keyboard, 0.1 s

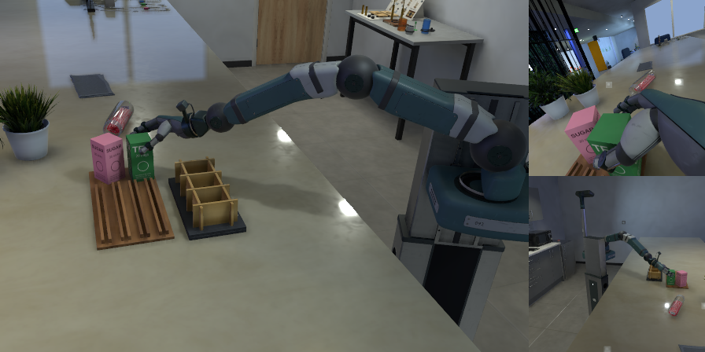R -298 604 1256, -78 51 -35, -41 0 91, 76, tips 15 1 124, 24 92 125, 6 92 125. Base. Camera 1712, 2 48 88, 100 -5 0

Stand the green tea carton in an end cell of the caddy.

-
